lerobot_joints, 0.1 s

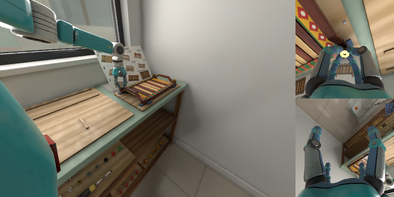R joints 93 30 -51 85 94 -113 -14, 444 -61 394, 0 0 -100, 0 100 0, 126, tips 0 -73 123, 72 0 123, 0 72 123, -72 0 123. L joints 43 69 -56 62 -94 72 -164, 462 575 60, -1 0 -100, -96 -29 1, 16, tips 0 14 123, 14 0 123, 0 -15 122, -15 0 123. Torso joints 535. Base. Head 42 32. Camera 143 60 331, 63 57 -53, 67 -74 0
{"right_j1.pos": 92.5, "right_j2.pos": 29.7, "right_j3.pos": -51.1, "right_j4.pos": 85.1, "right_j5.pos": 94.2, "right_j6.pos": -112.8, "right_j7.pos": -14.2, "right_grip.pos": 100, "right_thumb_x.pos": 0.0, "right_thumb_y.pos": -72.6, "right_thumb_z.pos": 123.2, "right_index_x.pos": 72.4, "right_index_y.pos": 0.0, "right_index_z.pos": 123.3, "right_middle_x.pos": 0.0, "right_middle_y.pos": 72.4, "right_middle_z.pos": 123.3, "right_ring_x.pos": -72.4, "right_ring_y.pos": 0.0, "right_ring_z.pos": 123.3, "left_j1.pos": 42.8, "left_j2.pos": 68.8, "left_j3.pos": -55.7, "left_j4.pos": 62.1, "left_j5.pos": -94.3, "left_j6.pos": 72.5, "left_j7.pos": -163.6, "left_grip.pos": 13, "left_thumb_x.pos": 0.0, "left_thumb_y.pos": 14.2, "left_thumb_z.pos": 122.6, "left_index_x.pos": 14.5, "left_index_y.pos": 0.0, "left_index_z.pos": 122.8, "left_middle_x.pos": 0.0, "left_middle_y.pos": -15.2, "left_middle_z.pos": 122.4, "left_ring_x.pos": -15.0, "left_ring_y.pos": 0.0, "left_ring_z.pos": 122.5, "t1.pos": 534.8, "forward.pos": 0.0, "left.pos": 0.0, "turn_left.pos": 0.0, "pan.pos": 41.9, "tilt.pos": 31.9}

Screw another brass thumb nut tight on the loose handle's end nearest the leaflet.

{"right_j1.pos": 92.5, "right_j2.pos": 29.8, "right_j3.pos": -51.1, "right_j4.pos": 85.1, "right_j5.pos": 94.2, "right_j6.pos": -112.8, "right_j7.pos": -14.2, "right_grip.pos": 100, "right_thumb_x.pos": 0.0, "right_thumb_y.pos": -72.5, "right_thumb_z.pos": 123.2, "right_index_x.pos": 72.3, "right_index_y.pos": 0.0, "right_index_z.pos": 123.3, "right_middle_x.pos": 0.0, "right_middle_y.pos": 72.3, "right_middle_z.pos": 123.3, "right_ring_x.pos": -72.3, "right_ring_y.pos": 0.0, "right_ring_z.pos": 123.3, "left_j1.pos": 43.0, "left_j2.pos": 68.7, "left_j3.pos": -55.7, "left_j4.pos": 61.9, "left_j5.pos": -94.3, "left_j6.pos": 72.5, "left_j7.pos": -166.2, "left_grip.pos": 1, "left_thumb_x.pos": 0.0, "left_thumb_y.pos": -7.6, "left_thumb_z.pos": 108.4, "left_index_x.pos": -15.7, "left_index_y.pos": 0.0, "left_index_z.pos": 101.5, "left_middle_x.pos": 0.0, "left_middle_y.pos": 13.1, "left_middle_z.pos": 102.4, "left_ring_x.pos": 13.9, "left_ring_y.pos": 0.0, "left_ring_z.pos": 102.5, "t1.pos": 534.8, "forward.pos": 0.2, "left.pos": 0.0, "turn_left.pos": 0.0, "pan.pos": 41.8, "tilt.pos": 31.9}
